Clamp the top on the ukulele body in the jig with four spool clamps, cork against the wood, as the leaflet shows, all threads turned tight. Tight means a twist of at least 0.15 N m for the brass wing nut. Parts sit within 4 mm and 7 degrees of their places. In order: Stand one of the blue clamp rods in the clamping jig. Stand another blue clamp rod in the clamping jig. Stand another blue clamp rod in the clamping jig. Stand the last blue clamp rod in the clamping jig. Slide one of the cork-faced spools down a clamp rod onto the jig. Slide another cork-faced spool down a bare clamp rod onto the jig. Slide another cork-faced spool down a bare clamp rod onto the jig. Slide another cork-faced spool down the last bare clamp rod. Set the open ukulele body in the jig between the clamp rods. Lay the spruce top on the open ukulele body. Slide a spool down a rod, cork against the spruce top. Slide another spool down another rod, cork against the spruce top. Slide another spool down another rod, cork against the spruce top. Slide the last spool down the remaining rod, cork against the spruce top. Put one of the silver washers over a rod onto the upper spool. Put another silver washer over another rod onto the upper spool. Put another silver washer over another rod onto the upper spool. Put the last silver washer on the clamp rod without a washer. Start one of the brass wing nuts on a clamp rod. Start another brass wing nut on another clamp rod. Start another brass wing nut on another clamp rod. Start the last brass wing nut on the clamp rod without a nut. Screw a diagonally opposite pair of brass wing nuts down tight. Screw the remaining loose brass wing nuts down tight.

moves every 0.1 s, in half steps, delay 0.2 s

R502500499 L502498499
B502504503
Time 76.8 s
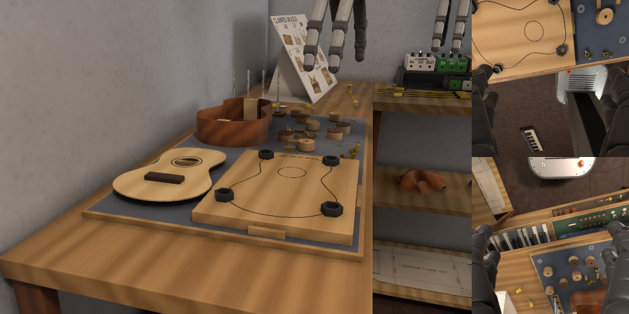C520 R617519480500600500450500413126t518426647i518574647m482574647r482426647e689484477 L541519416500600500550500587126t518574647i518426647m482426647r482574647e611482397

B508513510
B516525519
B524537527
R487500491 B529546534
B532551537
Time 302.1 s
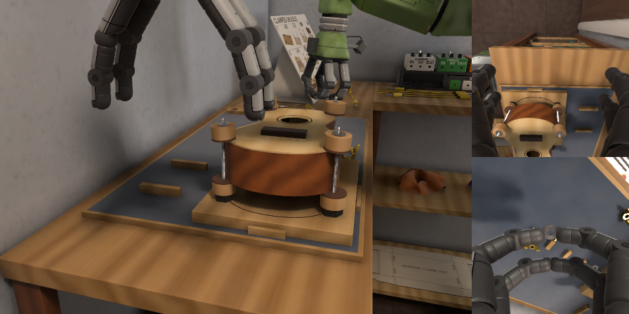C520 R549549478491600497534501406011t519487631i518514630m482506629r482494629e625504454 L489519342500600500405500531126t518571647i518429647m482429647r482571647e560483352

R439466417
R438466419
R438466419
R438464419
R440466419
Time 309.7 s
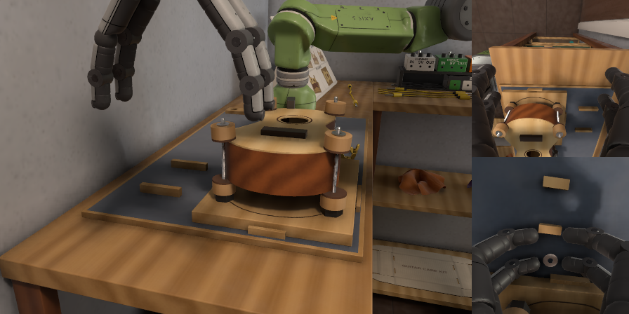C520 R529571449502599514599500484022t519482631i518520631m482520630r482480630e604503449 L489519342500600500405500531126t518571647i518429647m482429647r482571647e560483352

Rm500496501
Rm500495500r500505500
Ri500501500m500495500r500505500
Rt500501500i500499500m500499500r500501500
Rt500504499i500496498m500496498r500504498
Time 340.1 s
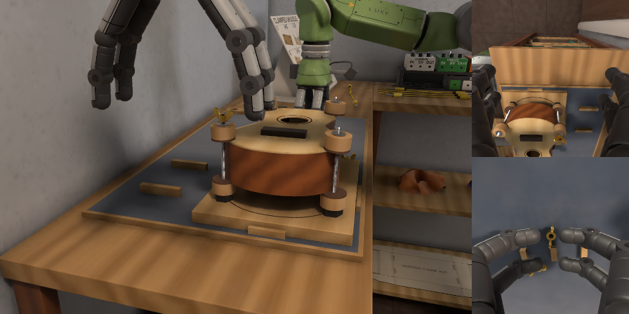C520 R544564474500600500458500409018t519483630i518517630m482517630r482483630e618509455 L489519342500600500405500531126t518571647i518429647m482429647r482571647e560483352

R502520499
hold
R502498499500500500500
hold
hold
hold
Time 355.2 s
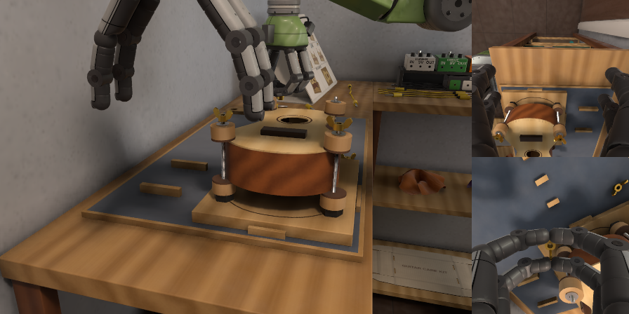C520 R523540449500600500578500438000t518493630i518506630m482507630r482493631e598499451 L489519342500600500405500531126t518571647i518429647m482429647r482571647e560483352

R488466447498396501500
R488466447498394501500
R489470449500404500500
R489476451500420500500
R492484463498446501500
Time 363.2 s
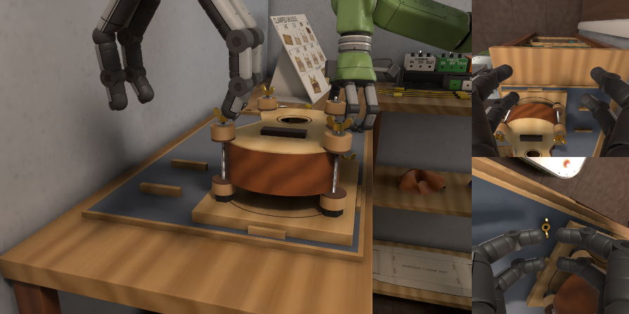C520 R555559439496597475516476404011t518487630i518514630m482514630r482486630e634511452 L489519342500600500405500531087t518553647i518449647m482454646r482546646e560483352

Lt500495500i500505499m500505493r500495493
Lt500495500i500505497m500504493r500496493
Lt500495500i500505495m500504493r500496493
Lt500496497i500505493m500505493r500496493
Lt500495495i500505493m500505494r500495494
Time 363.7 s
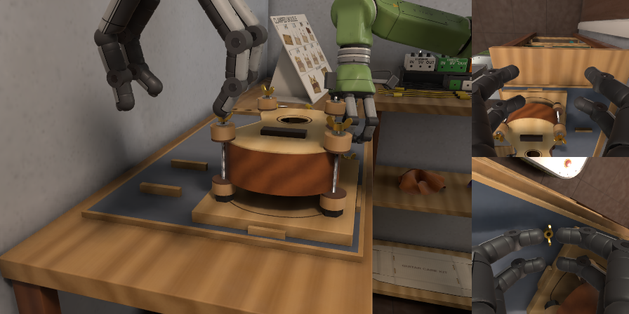C520 R555563439495597475515476404011t518487630i518514630m482514630r482486630e635511452 L489519342500600500405500531073t518546647i518457645m482463638r482537638e560483352

Lt500495493i500505493m500505496r500495496
Lt500495493i500505493m500505498r500495498
Lt500494492i500504493
Lt500495493i500504495m500505500r500495500
Lt500496494i500504498m500505500r500495500
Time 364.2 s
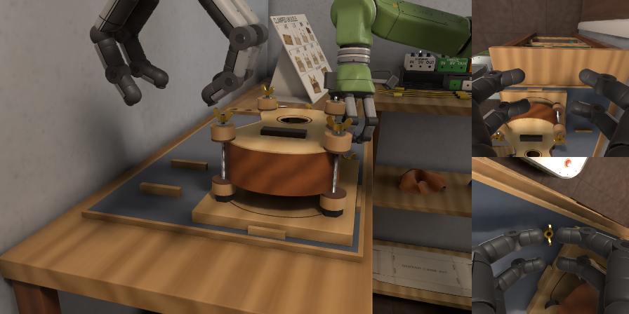C520 R555563439495597475515476404011t518487630i518514630m482514630r482486630e635511452 L489519342500600500405500531056t518538638i518466634m482470631r482529630e560483352

Lt500496496i500505499m500505500r500495500
Lt500496498i500505500m500505500r500495500
Lt500496499i500505500m500505500r500495500
Lt500497500i500505500m500505500r500495500
Lt500494500i500505500m500505500r500495500
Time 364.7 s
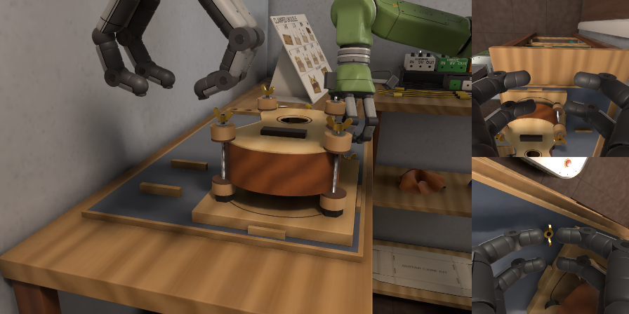C520 R555563439495597475515476404011t518487630i518514630m482514630r482486630e635511452 L489519342500600500405500531042t518531631i518472631m482477631r482523630e560483352

Lt500494500i500505500m500505500r500495500
Lt500494500i500505500m500505500r500495500
Lt500495500i500505500m500505500r500495500
Lt500495500i500505500m500505500r500495500
Lt500495500i500505500m500505500r500495500
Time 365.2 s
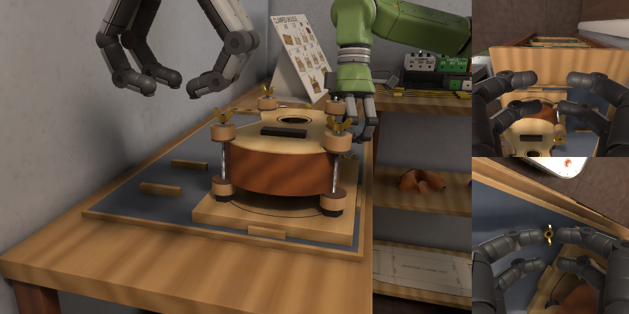C520 R555563439495597475515476404011t518487630i518514630m482514630r482486630e635511452 L489519342500600500405500531027t518523631i518480631m482484631r482516630e560483352

Lt500495500i500505500m500505500r500495500
Lt500495500i500505500m500505500r500495500
Lt500495500i500505500m500505500r500495500
Lt500495500i500505500m500505500r500495500
R502502499e498516501 Lt500495500i500505500m500504500
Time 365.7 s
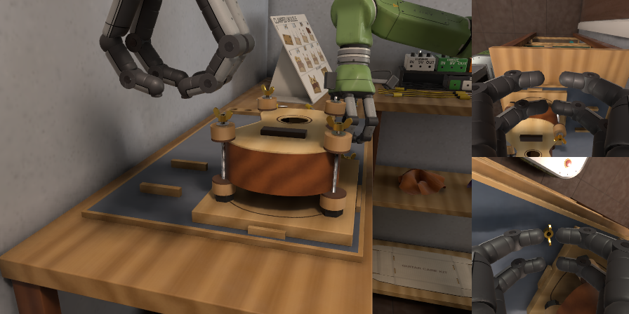C520 R555563439495597475515476404011t518487630i518514630m482514630r482486630e635511452 L489519342500600500405500531013t518515631i518487631m482491631r482509630e560483352

R503516497 Lt500495500i500505500
R502528493500502500500 Lt500495499i500505500
R502528491 Lt500495499i500505500
R504528493 Lt500500499i500501499m500503498
R503516497 Lt500498498i500504497m500507496r500494496
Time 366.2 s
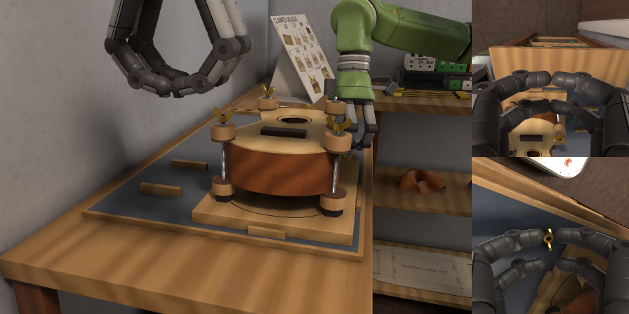C520 R555566438495597475514476404011t518487630i518514630m482514630r482486630e635514452 L489519342500600500405500531000t518508631i518493631m482494632r482507631e560483352

Lt500498499i500503498m500506497r500494497
Lt500497498i500504497m500507496r500493496
Lt500498500i500503499m500505498r500495498
Rt500504500i500497500m500497500r500503500
Rt500506500i500495500m500495500r500505500 Lt500499499i500502499m500504497r500496498
Lm500504497
Rt500504500i500495500m500495500r500505500
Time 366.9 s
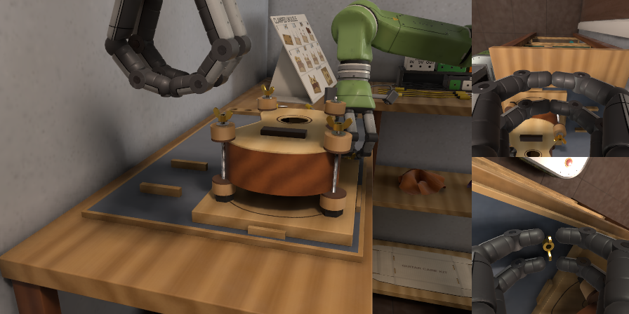C520 R555569437495597475514476404010t518487631i518513630m482514630r482487630e635514452 L489519342500600500405500531000t518507631i518494630m482494632r482506631e560483352

Rt500503500i500495500m500495500r500505500
Rt500499500i500499500m500495500r500505500
Rt500500499i500498499m500499499r500501499 Lm500503498r500497498
Rt500502498i500495497m500497497r500504497
Rt500504497i500494496m500496496r500505495
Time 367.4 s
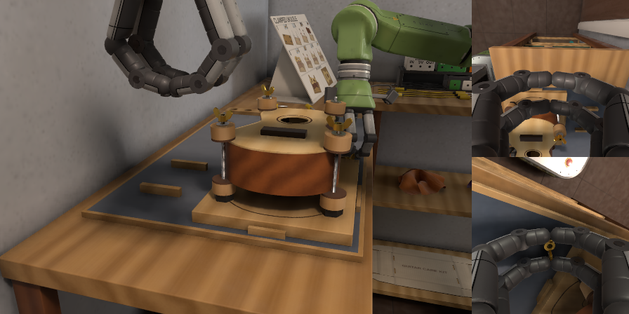C520 R555569437495597475514476404000t518493631i518508631m482507631r482493631e635514452 L489519342500600500405500531000t518507630i518494630m482494631r482506631e560483352

Rt500503498i500495497r500505496 Lr500497498
R502494499i500496498m500496498r500505497
R502478499
R502458499
R499436496 Lm500503498
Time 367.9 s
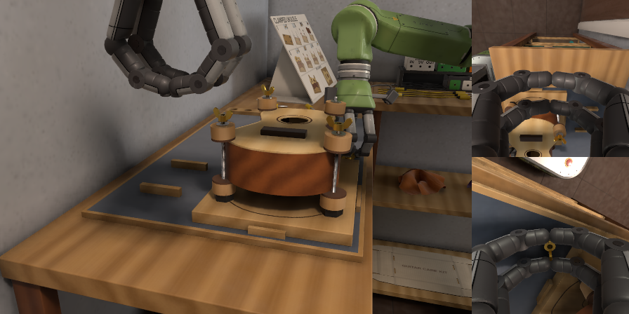C520 R555569437495597475514476404000t518492630i518507630m482507629r482493630e635514452 L489519342500600500405500531000t518507630i518494630m482494631r482506631e560483352

R497424490502494499500 Lr500498498
R495434489502472499500t500503498m500495498r500506496 Lm500502498
R495450489504448499500t500504498i500495497m500495497r500507496
R493460489504436501500i500494497m500494497r500508495 Lm500502498
R495462489505432503500i500495497r500507496
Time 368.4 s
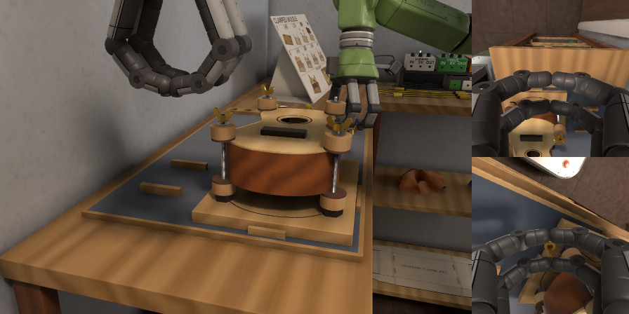C520 R555554435497597476522477405000t518492630i518507630m482507630r482493630e631512452 L489519342500600500405500531000t518507630i518494630m482494631r482507630e560483352

R497464488505432503500i500494497r500508495
R497462488505430503500
R497462490503430505500
R496462491503430505500
R496464491502432506500
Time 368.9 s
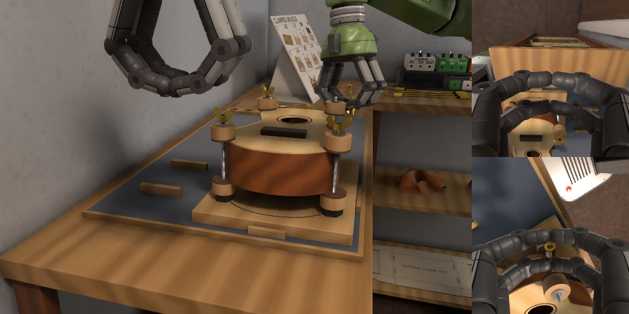C520 R553544433508598482573482434000t518493630i518507630m482507630r482493630e622504451 L489519342500600500405500531000t518507630i518494630m482494630r482507630e560483352

R497464490502432506500
R497464488502432506500
R496464486500432506500
R493468481500430506500
R490476476500432506500
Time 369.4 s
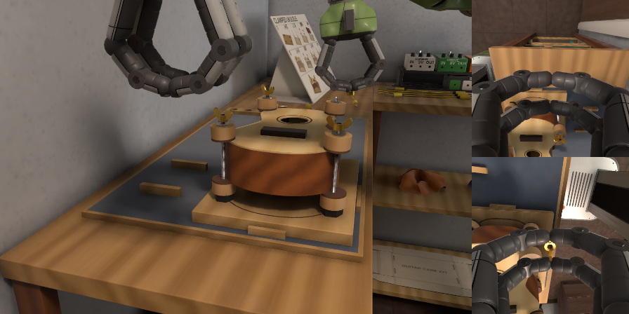C520 R552535430512599491599487489000t518493630i518507630m482507630r482493630e618492450 L489519342500600500405500531000t518507630i518494630m482494630r482507630e560483352

R486482471498432507500
R486488469496436507500
R486494469497450505500
R488498470499468502500
R495500481499486502500i500495498m500495498r500507496
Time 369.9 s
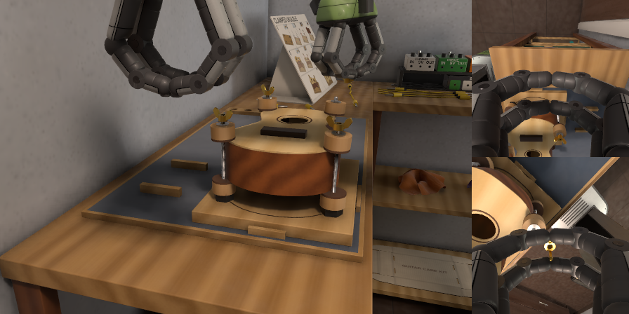C520 R548529423510599497587492549000t518493630i518507630m482507630r482493630e614485447 L489519342500600500405500531000t518507630i518494630m482494630r482507630e560483352

Rt500503498i500497498m500497498r500506496
hold
hold
Lr500498499
hold
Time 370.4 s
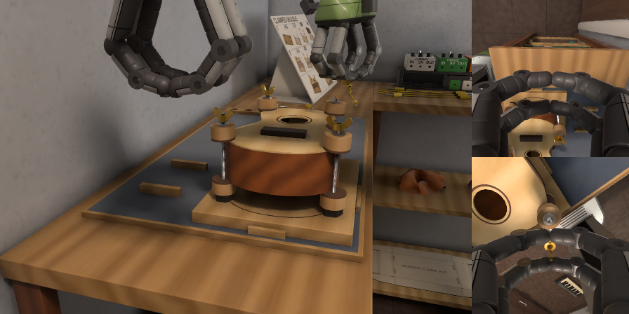C520 R546529419509600497579494561000t518493630i518507630m482507630r482493630e611484446 L489519342500600500405500531000t518507630i518494630m482494630r482507630e560483352

R502500501
Lm500502499
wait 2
R495510514
R486520524499500498500
R487524522
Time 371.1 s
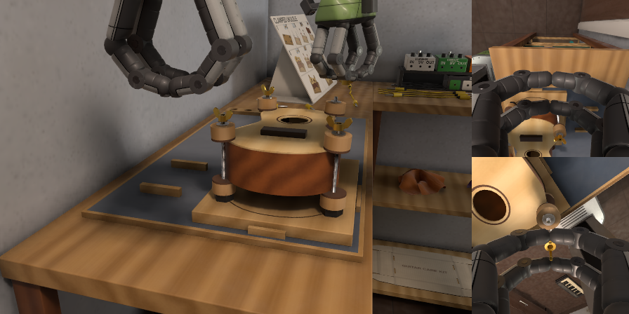C520 R546529419509600497579494561000t518493630i518507630m482507630r482493630e612484446 L489519342500600500405500531000t518507630i518494630m482494630r482507630e560483352

R495520512
R499510504
hold
hold
R504500501 Lr500499499
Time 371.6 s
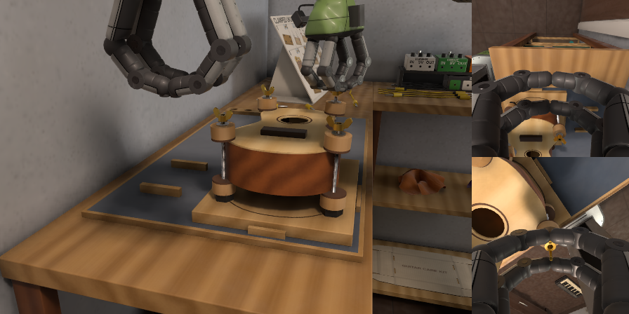C520 R544534423510599497579493560000t518493630i518507630m482507630r482493630e610487446 L489519342500600500405500531000t518507630i518494630m482494630r482507630e560483352

hold
R502502501
R502502501501500502500 Lr500498499
R502506501
R504510501
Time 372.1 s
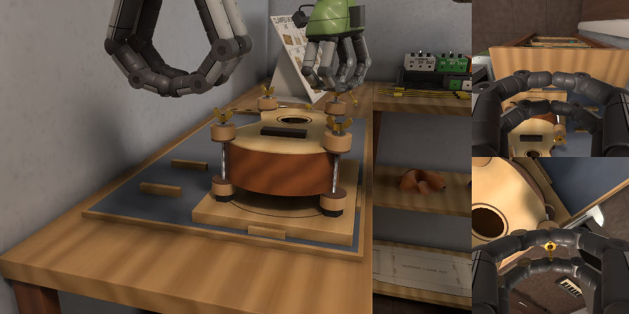C520 R544534423510599497579494560000t518493630i518507630m482507630r482493630e610487446 L489519342500600500405500531000t518507630i518494630m482494630r482507630e560483352

R502506501
hold
Ri500496498m500495498r500506495
Ri500495498r500507495
R502502501500506500500t500504498i500494497m500494498r500508494
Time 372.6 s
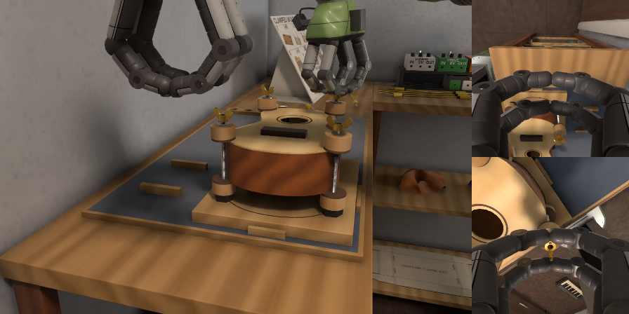C520 R544536423509600497579494560000t518493630i518507630m482508629r482493630e611488446 L489519342500600500405500531000t518507630i518494630m482494630r482507630e560483352

R502500501500542500500
R505500503500582500500
R505500503500604500500
R505500503500610500500e512522507
R504500501500610500500
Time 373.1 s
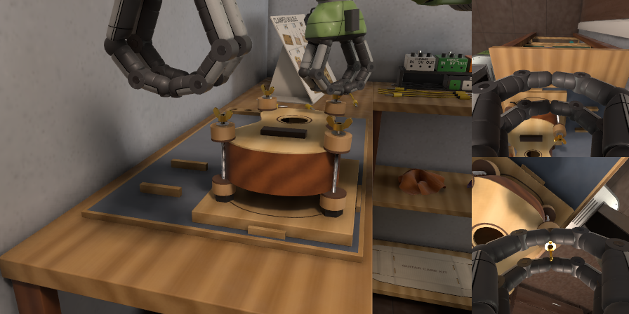C520 R544536423508600494596494526000t518493630i518507630m482508630r482493630e611491447 L489519342500600500405500531000t518507630i518494630m482494630r482507630e560483352

R502500501500608500500 Lr500497499
R502500501500608500500
R502500501500608500500e511522503 Lt500499500
R504500501500608500500 Li500501499
R504502501500608500500
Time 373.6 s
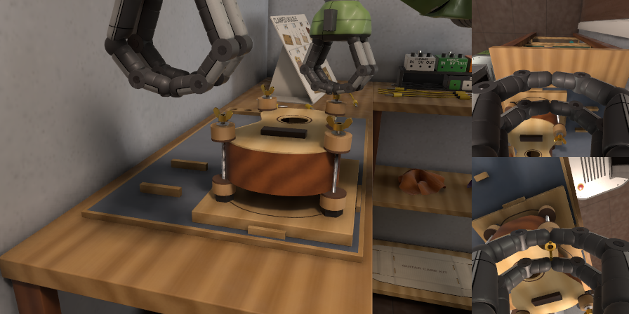C520 R544536423499600491574494433000t518493630i518507630m482508630r482493630e614498448 L489519342500600500405500531000t518507630i518494630m482494630r482507630e560483352

R504500501500608500500 Lt500499499
R502500501500608500500e504512499 Li500502499
R502500499498608501500
R502500499498608501500e497504497
R502502499500608500500e497498497
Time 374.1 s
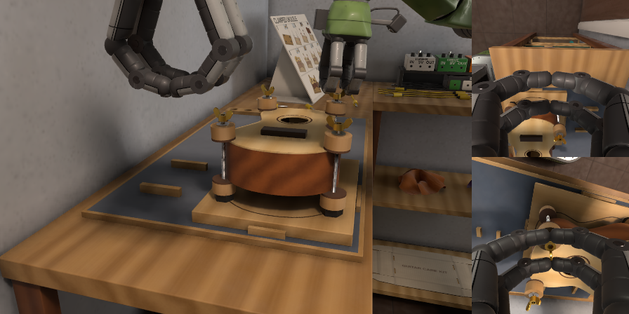C520 R544536423491600496486495401000t518493630i518507630m482508630r482493630e617503448 L489519342500600500405500531000t518508630i518494630m482494630r482506630e560483352

R502502501500600500500
R504500501500564500500
R502500501500526500500 Lr500498499
Rm500493496
Rt500502499i500497499m500496498r500505497
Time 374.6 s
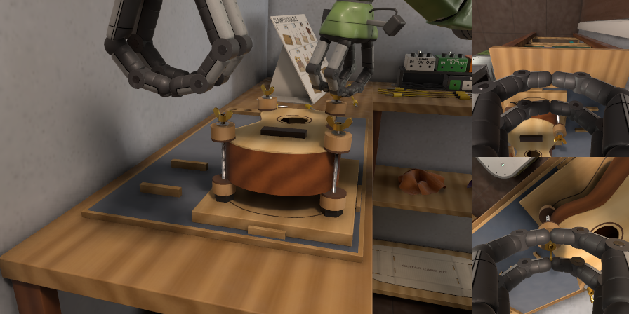C520 R544536423491600503421494439000t518493630i518507630m482508630r482493630e616503447 L489519342500600500405500531000t518508630i518494630m482494630r482507630e560483352

Rt500503498i500496498m500495497r500506496 Li500503499
Rt500502499i500498500m500497499r500504498 L503498505500494500500
Rt500501500i500499500m500499500r500501499 L506504521500466500500t500498500
Rt500499500i500501500m500501500r500499500 L508508539500436500500
Rt500498500 L511510549500420500500
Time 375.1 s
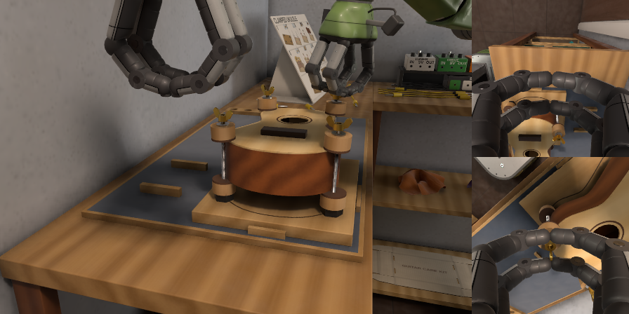C520 R544536423491600503421494440000t518493630i518507630m482508630r482493630e616503447 L489519342500600500404500527000t518508630i518495630m482494630r482507630e560483352

Rt500498500i500502500m500503500r500498500 L511510551500414500500t500498499
Rt500497500i500503500m500503500r500497500 L511512551500414500500
R502494499t500494500i500507500m500507500r500493500 L511512551501414502500
R502480499t500494500r500493500 L511512551501416502500t500499499
R504472499499492498500r500494501 L511510551500416500500
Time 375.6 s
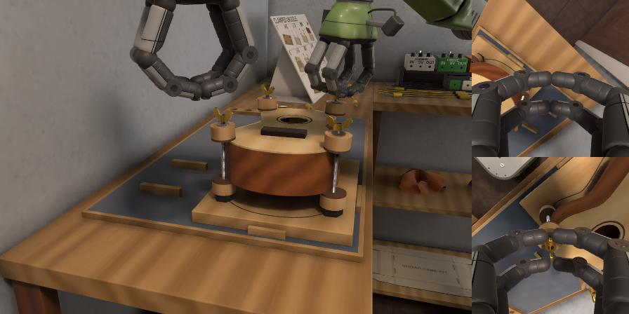C520 R544536423491600503421494439004t518490630i518510630m482510630r482491630e616504447 L491522355500600500411500455000t518507631i518495630m482494630r482507630e564481357

R502478501497456490500 L511510551500414500500
R501492502497418482500e490482501 L511512551500414500500e508498514
R499498502500398485500e483492498 L509512551500414500500e505508513
R500498500502394493500e489496497 L509512551500414500500e504510514
R500498500501392498500 L509512551500414500500
